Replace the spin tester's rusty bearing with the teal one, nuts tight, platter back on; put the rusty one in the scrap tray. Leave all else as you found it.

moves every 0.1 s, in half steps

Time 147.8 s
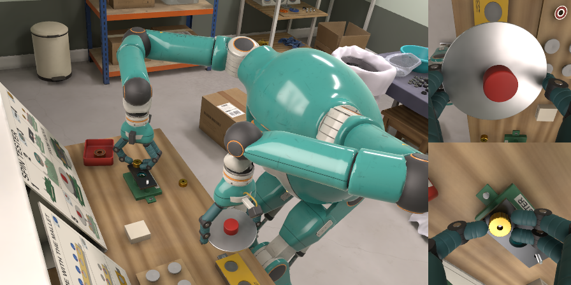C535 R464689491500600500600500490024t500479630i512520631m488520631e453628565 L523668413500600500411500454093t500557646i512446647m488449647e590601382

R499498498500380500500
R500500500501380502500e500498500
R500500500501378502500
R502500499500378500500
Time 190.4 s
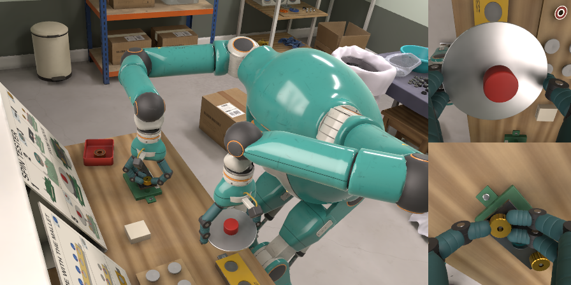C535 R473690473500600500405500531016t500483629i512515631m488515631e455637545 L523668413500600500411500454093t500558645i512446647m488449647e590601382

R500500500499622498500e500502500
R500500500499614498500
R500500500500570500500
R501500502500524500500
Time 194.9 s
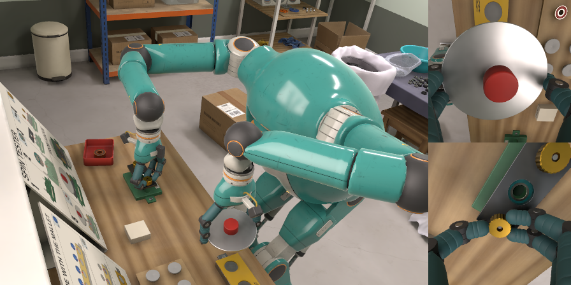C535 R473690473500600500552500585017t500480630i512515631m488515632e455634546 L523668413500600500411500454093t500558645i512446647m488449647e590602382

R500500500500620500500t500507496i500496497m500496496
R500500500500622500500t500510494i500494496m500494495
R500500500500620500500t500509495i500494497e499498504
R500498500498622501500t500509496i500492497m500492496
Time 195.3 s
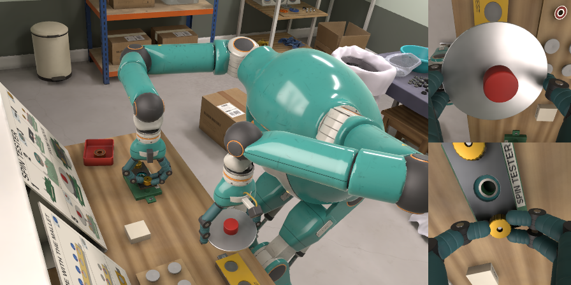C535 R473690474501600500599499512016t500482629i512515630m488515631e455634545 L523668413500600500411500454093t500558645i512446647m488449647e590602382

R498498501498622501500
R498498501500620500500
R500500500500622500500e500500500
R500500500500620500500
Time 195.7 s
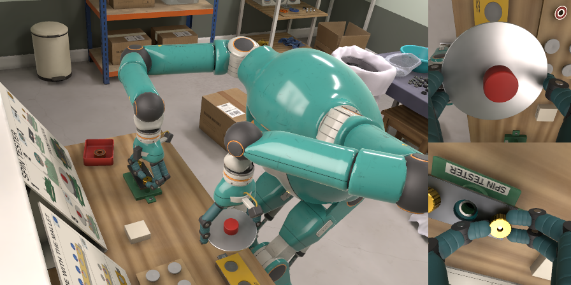C535 R473690474500600500572500430015t500482629i512515631m488515631e455635546 L523668413500600500411500454093t500558645i512446647m488449647e590602382

R500500500500622500500
R500500500500622500500e500500500
R500500500500622500500
R500500500500620500500
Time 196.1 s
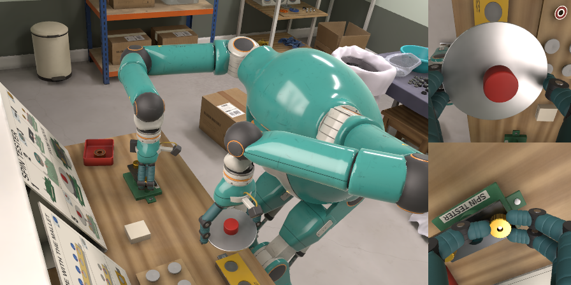C535 R473690473501600500491500400015t500482629i512515631m488515631e455635546 L523668413500600500411500454093t500558645i512446647m488449647e590602382

R500500500500622500500
R500500500500622500500e500500500
R500500500500620500500
R500500500500620500500
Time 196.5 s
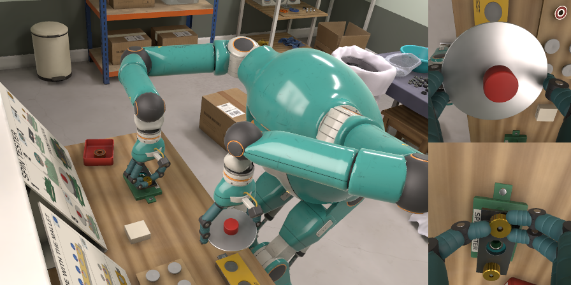C535 R473690473500600500416500445015t500482629i512515631m488515631e455636546 L523668413500600500411500454093t500558645i512446647m488449647e590602382

R500500500499620498500
R500500500499622498500e500500500
R500500500500622500500
R500500500500620500500
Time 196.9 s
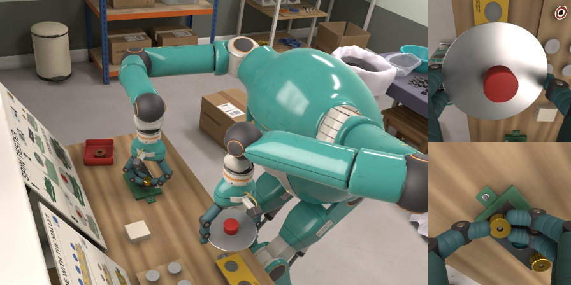C535 R473690473500600500405500531015t500482629i512515631m488515631e455637545 L523668413500600500411500454093t500558645i512446647m488449647e590602382

R500500500499620498500
R500500500499612498500e500502500
R500500500500572500500
R500500500500526500500
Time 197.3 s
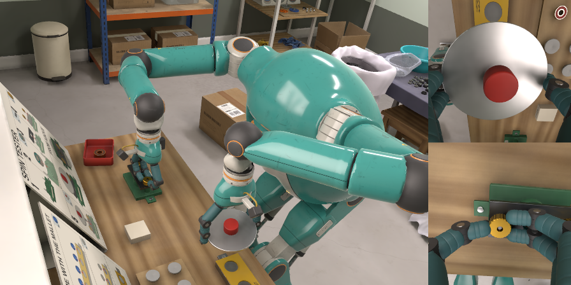C535 R473690473500600500443500582015t500482629i512515631m488515631e455637545 L523668413500600500411500454093t500558645i512446647m488449647e590602382

Rt500507497i500493497
Rt500505497i500494497m500494496
Rt500504498i500496498m500495497
R500500500500496500500t500502499i500498499m500498499
R500500500500486500500t500499500i500501500m500501500
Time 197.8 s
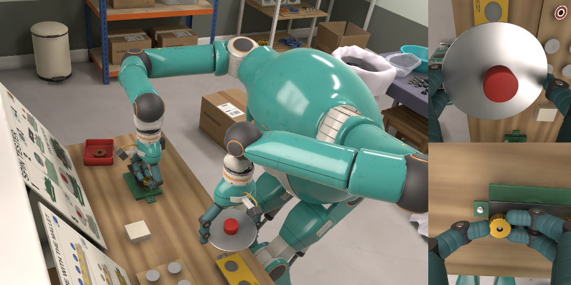C535 R473690473500600500443500582016t500482629i512515631m488515631e455637545 L523668413500600500411500454093t500558645i512446647m488449647e590602382

R500500500500454500500t500498500i500502500m500503500
R501500502500420500500t500497500i500504500m500504500
R501500502500396500500t500497500i500504500m500504500
R500500500500384500500t500497500
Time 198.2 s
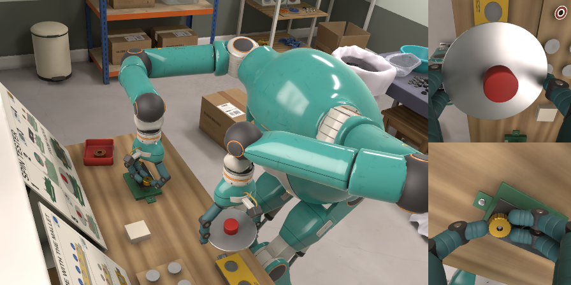C535 R473690473500600500410500543022t500479630i512518631m488518631e455637545 L523668413500600500411500454093t500558645i512446647m488449647e590602382

R500500500500380500500e499490502
R500500500500378500500t500500499i500502500m500502500
R501498502500378500500t500501500i500501500m500501500
R501500502502378499500
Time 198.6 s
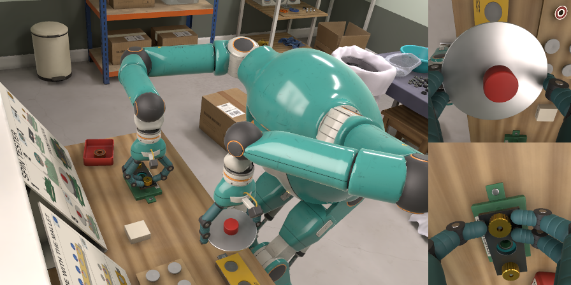C535 R473690473500600500410500456025t500478629i512520631m488520631e455636546 L523668413500600500411500454093t500558645i512446647m488449647e590602382

R501500502500380500500
R500500500500380500500e500492500
R498500501500380500500
R498500501501380502500m500500499
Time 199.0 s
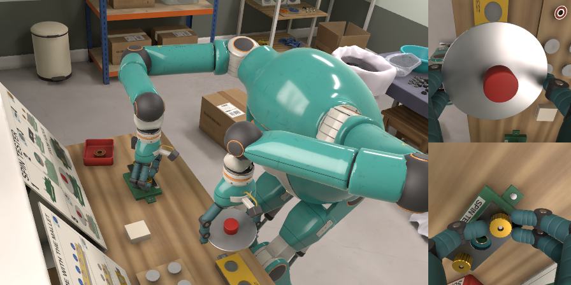C535 R473690474501600500478500402025t500478630i512520631m488520631e455635546 L523668413500600500411500454093t500558645i512446647m488449647e590601382

R500500500501380502500
R500500500500378500500
R499500498500378500500e499492502
R498500501500380500500
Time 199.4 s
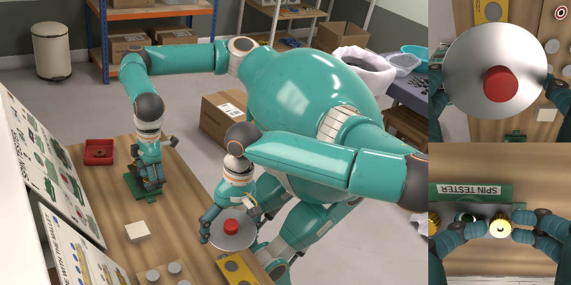C535 R473690474501600499563499422025t500478630i512520631m488520630e455635546 L523668413500600500411500454093t500558645i512446647m488449647e590601382

R498498501501380502500
R500500500501378502500
R502500499502378501500
R499500498502380499500e501492496
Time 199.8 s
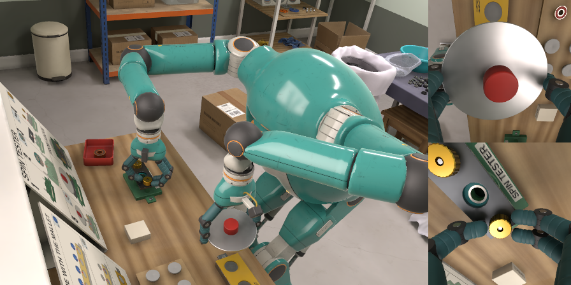C535 R473690474500600500600500501025t500478630i512520631m488520630e455635546 L523668413500600500411500454093t500558645i512446647m488449647e590602382

R499500498500380500500
R500500500500378500500
R502500501500378500500
R502500499500380500500
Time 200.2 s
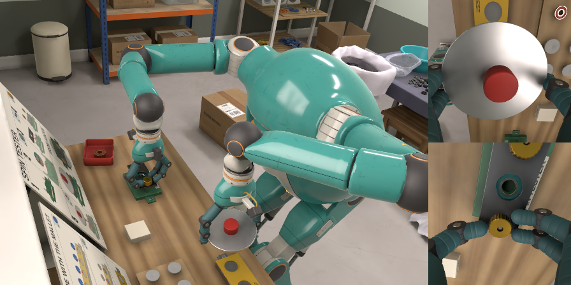C535 R473690473501600500563500578025t500478630i512520631m488520630e455634546 L523668413500600500411500454093t500558645i512446647m488449647e590601382

R500500500500380500500e499494502
R500500500500388500500
R500498500500428500500
hold
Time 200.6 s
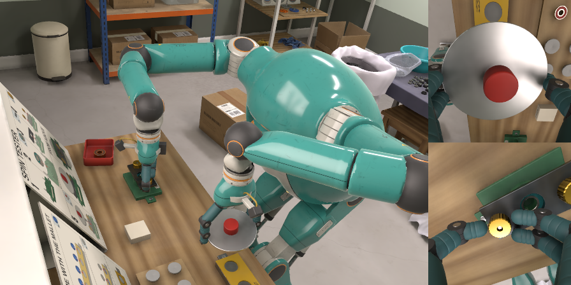C535 R473690473501600500493500600025t500478630i512520631m488520630e455633545 L523668413500600500411500454093t500558645i512446647m488449647e590602382

hold
hold
R500502500500504500500t500505500i500495500m500495500
R500502500500512500500
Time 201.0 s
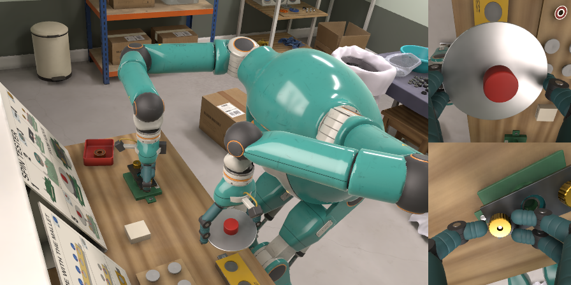C535 R473690473501600500492500600023t500479630i512520631m488520630e455633545 L523668413500600500411500454093t500558645i512446647m488449647e590602382

R500500500500546500500i500495500
R500500500500582500500t500498500i500495500m500495500
R499500502500604500500i500500499m500495500e499498504
R501500502500614500500t500501499i500498499m500499500
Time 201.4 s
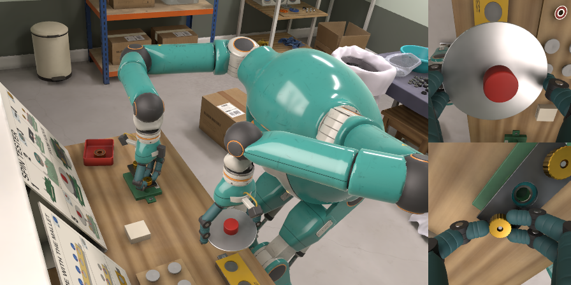C535 R473690473501600500543500590018t500480630i512515631m488515631e455634546 L523668413500600500411500454093t500558645i512446647m488449647e590602382

R500500500500620500500t500506497i500497498m500498498
R499500498500622500500t500510495i500494497m500496496
R498500501500622500500t500510495i500493497m500494496e500498500
R498500501500620500500i500492497m500493497
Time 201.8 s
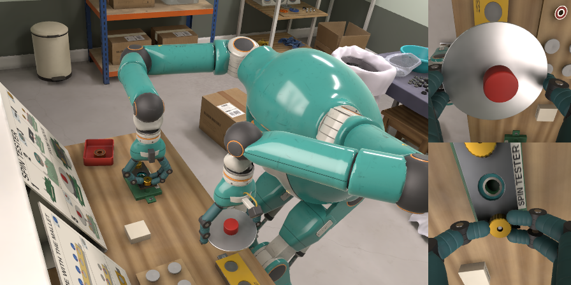C535 R473690473501600500597499524017t500482629i512515630m488515630e455634546 L523668413500600500411500454093t500558645i512446647m488449647e590602382

R500500500500622500500
R500500500500620500500
R500500500498620501500e500498500
R500500500500622500500
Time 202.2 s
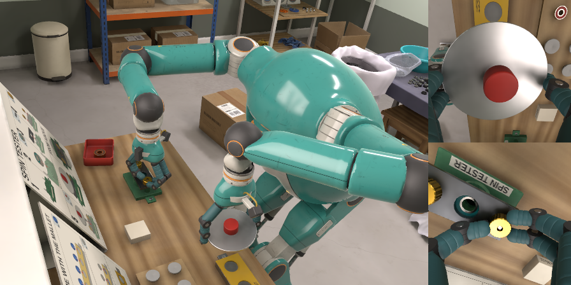C535 R473690473501600500580499439016t500482629i512515631m488515631e455635546 L523668413500600500411500454093t500558645i512446647m488449647e590602382

R501500502500622500500
R501500502500620500500
R500500500500622500500e500500500
R500500500500620500500
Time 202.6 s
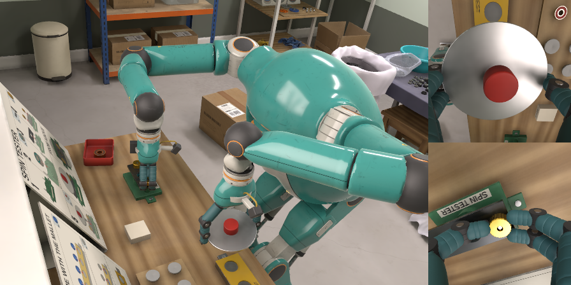C535 R473690473501600500502500400016t500482629i512515631m488515631e455635546 L523668413500600500411500454093t500558645i512446647m488449647e590602382

R500500500500622500500
R500500500500622500500
R500500500500620500500e500502500
R500500500499620498500
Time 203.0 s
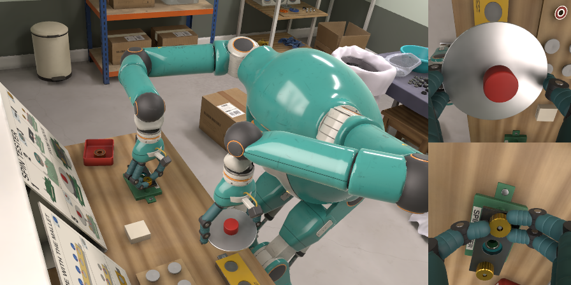C535 R473690473500600500423500436016t500482629i512515631m488515631e455636546 L523668413500600500411500454093t500558645i512446647m488449647e590602382

R500500500499622498500e500500500
R500500500499622498500
R500500500502620499500
R500500500502620499500e501502496
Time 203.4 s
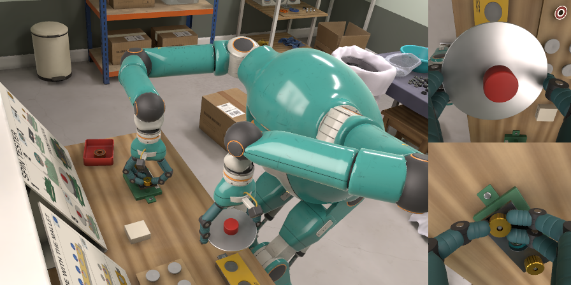C535 R473690473500600500402500520016t500482629i512515631m488515631e455637545 L523668413500600500411500454093t500558645i512446647m488449647e590601382

R500500500499622498500
R500500500498612499500
R500500500500570500500
R500500500500526500500m500493496
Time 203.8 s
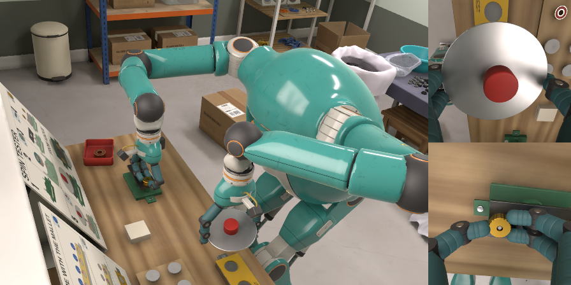C535 R473690473500600500442500581016t500482629i512515631m488515631e455638545 L523668413500600500411500454093t500558645i512446647m488449647e590602382

Rt500507496i500493497m500494496
Rt500506498i500494498m500495497
Rt500505498i500496498m500496497
R500500500500496500500t500502499i500498499m500499499
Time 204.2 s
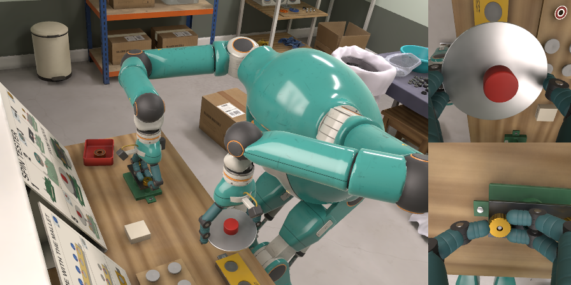C535 R473690473500600500443500582017t500481630i512515631m488515631e455638545 L523668413500600500411500454093t500558645i512446647m488449647e590602382

R500500500500486500500t500499500i500501500m500501500
R500500500500454500500t500498500i500502500m500502500
R500500500500420500500t500497500i500504500m500504500e499492502
R500500500500396500500t500497500
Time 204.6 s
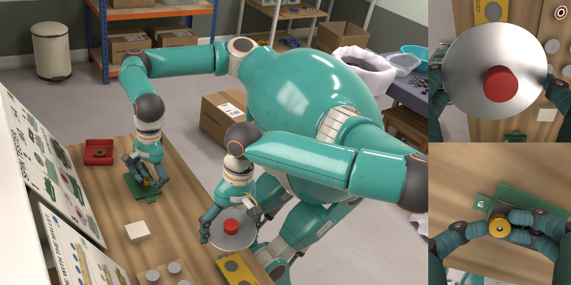C535 R473690473500600500414500551021t500479630i512518631m488517631e455638545 L523668413500600500411500454093t500558645i512446647m488449647e590602382

R500500500500386500500i500503500m500504500
R501500502500382500500t500500499
R501500502500380500500t500501500e500492500
R500500500500380500500
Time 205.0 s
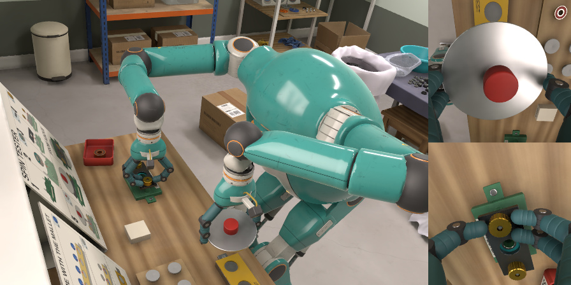C535 R473690473500600500406500466025t500478629i512520631m488520631e455637546 L523668413500600500411500454093t500558645i512446647m488449647e590602382

R500500500500380500500
R501500502500380500500
R500500500500380500500e499492502
R500500500501378502500
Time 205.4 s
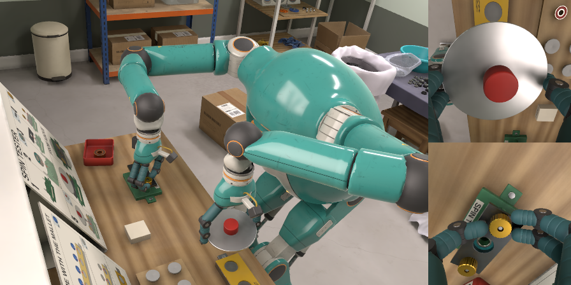C535 R473690473501600500467500405024t500479630i512520631m488520631e455636546 L523668413500600500411500454093t500558645i512446647m488449647e590602382

R498498501501380502500
R498500501502380499500
R498500501502378499500
R500500500500378500500e500492500
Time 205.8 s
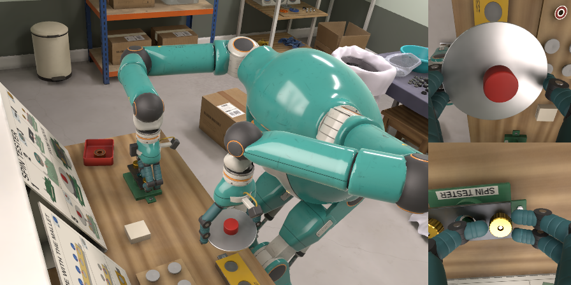C535 R473690474501600500554500416024t500479630i512520631m488520631e455635546 L523668413500600500411500454093t500558645i512446647m488449647e590602382

R500500500500378500500
R500500500501380502500
R500500500500380500500
R499500498500380500500
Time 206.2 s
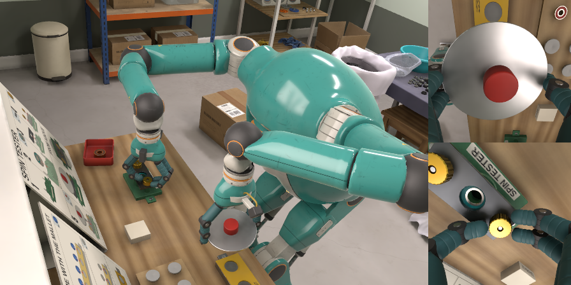C535 R473690473501600500599499489024t500479630i512520631m488520631e455635546 L523668413500600500411500454093t500558645i512446647m488449647e590601382

R499500498500378500500e499492502
R502500499500378500500
R500498500501378502500
R500500500500380500500
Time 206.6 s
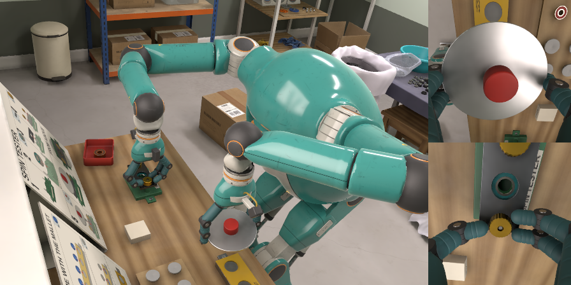C535 R473690473500600500571500571024t500479630i512520631m488520631e455634545 L523668413500600500411500454093t500558645i512446647m488449647e590602382

R502500499500380500500
R502500499500380500500e500494500
R500500500500388500500
R500500500500428500500
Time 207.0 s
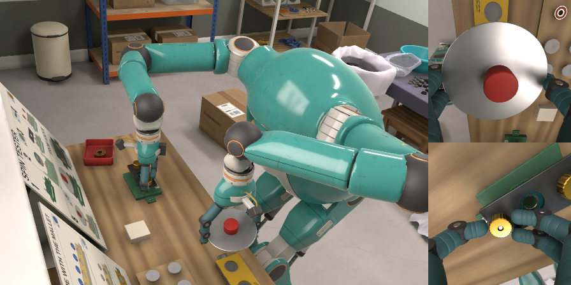C535 R473690473501600500496500600024t500479630i512520631m488520631e455633545 L523668413500600500411500454093t500558645i512446647m488449647e590601382

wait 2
R500500500500500500500
hold
Rt500505500i500495500m500496500
R500500500500504500500m500495500
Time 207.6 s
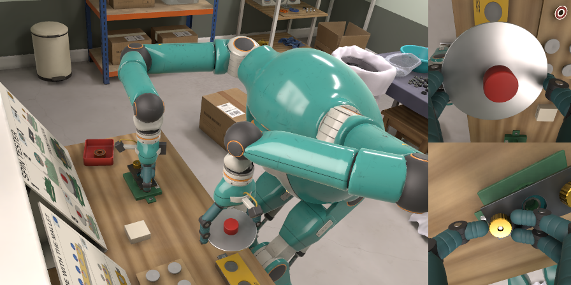C535 R473690473501600500492500600021t500481630i512518631m488519631e455633545 L523668413500600500411500454093t500558645i512446647m488449647e590601382

R500500500500512500500t500505500i500495500m500495500
R498500501500546500500t500499500i500495500m500495500
R499500502500580500500i500499499m500495500
R501500502500600500500t500503497i500496498m500497498e500498500
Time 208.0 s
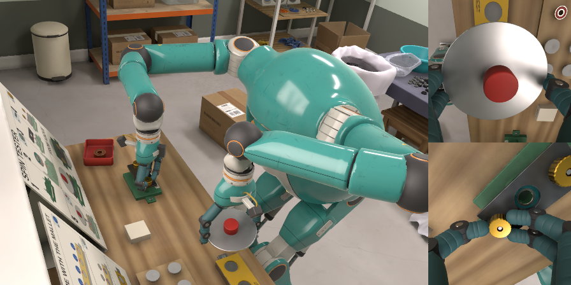C535 R473690473501600500532500595017t500480630i512515631m488515631e455634546 L523668413500600500411500454093t500558645i512446647m488449647e590601382

R500500500500610500500t500513492i500491495m500491495
R499500498500612500500t500520487i500485491m500486491
R498500501500610500500t500521486i500483490m500484490
R498500501498612501500t500521486i500482489m500482489e500498500
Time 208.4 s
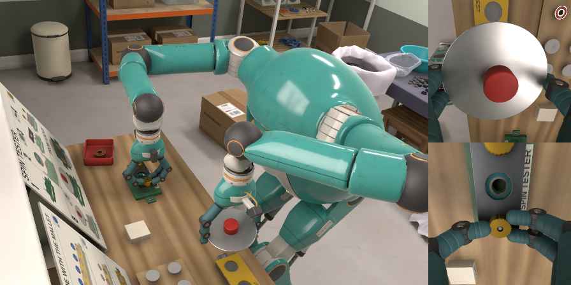C535 R473690473501600500591499541015t500483629i512515631m488515631e455634546 L523668413500600500411500454093t500558645i512446647m488449647e590601382

R500500500500612500500
R500500500500612500500
R500500500500612500500
R500500500500612500500e500498500
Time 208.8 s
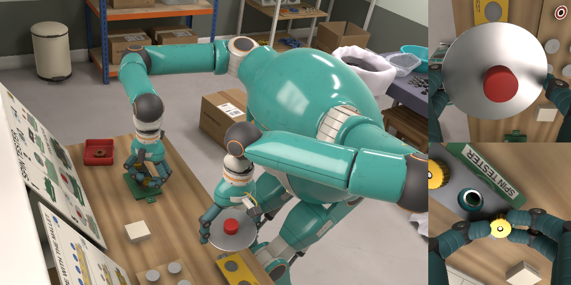C535 R473690474501600500592499460015t500483629i512515631m488515631e455635546 L523668413500600500411500454093t500558645i512446647m488449647e590601382

R500500500500612500500
R500500500500610500500
R500500500500612500500
R500500500501612502500
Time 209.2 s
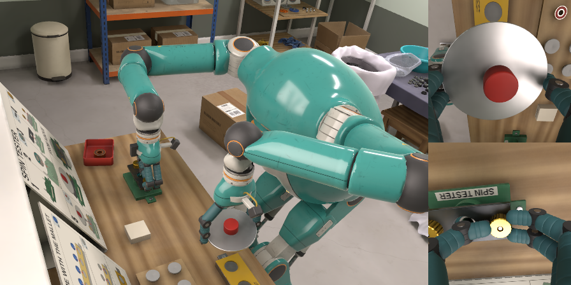C535 R473690474501600500533500406015t500483629i512515631m488515631e455635546 L523668413500600500411500454093t500558645i512446647m488449647e590601382

R500500500501612502500e499498502
R500500500500612500500
R500500500499612498500
R500500500500612500500
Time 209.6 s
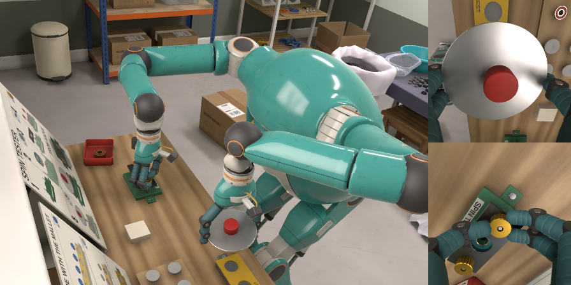C535 R473690473501600500453500412015t500483629i512515631m488515631e455636546 L523668413500600500411500454093t500558645i512446647m488449647e590602382

R500500500500612500500e500498500
R500500500500612500500t500519487i500482490m500483489
R500500500500612500500t500516490i500485492m500485491
R500500500500612500500t500517490
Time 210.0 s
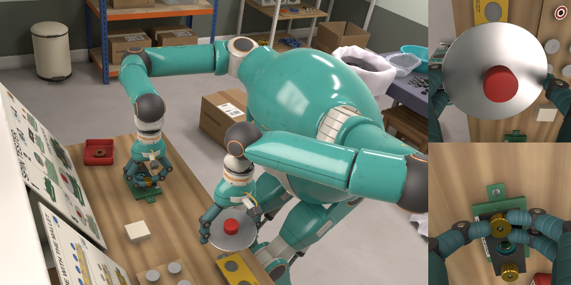C535 R473690473500600500403500474015t500483629i512515631m488515631e455636545 L523668413500600500411500454093t500558645i512446647m488449647e590602382

R500500500499608498500t500519488i500483490m500483489e500502500
R500500500500482500500t500520487i500483490m500482489
hold
hold
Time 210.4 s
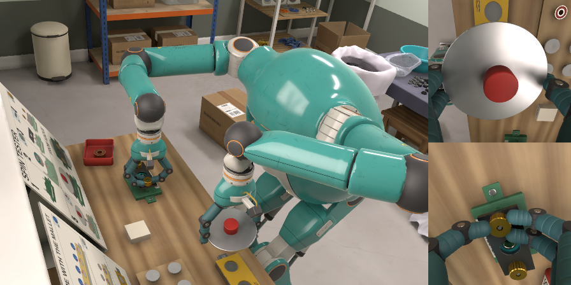C535 R473690474500600500403500477015t500483630i512515631m488514631e455637546 L523668413500600500411500454093t500558645i512446647m488449647e590602382

hold
hold
R501500498499510498500t500521486i500481489
R503500497499522498500
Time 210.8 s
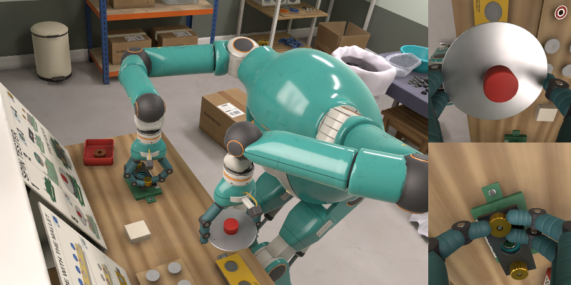C535 R473690474500600500401500483015t500483630i512515631m488514631e455637546 L523668413500600500411500454093t500558645i512446647m488449647e590602382

R503500497499528498500m500483488
R501500498499530498500
R502500499499532498500
R502500499502532499500
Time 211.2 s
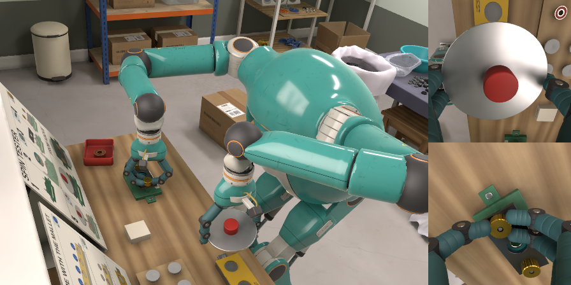C535 R473690473500600499400500504015t500483630i512514631m488516631e455637546 L523668413500600500411500454093t500558645i512446647m488449647e590602382

R500500500500488500500
hold
hold
R500500500
hold
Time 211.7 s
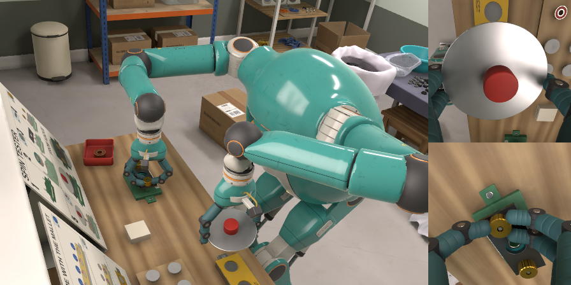C535 R473690473500600499400500496015t500483630i512515631m488515631e455637546 L523668413500600500411500454093t500558645i512446647m488449647e590602382

Rt500511494i500490495m500490495
R500500500502500499500t500500499i500499500m500499500
R500498500t500498500i500501500m500501500
Rt500497500i500503500m500503500
R500498500t500496500i500505500m500505500 L493498510
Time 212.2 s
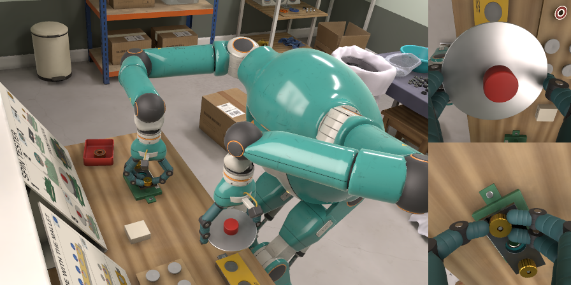C535 R473690473500600500400500496019t500480630i512516631m488517631e455637545 L523668413500600500411500454093t500558645i512446647m488449647e590602382

Rt500493500i500510500m500509500 L477498529498500501500
R500490500t500490499i500512499m500511499 L460500549497500503500
R500478500502500499500t500493499i500509499 L445500568495500504500
R495460512t500496500 L434500582495500504500e394466531
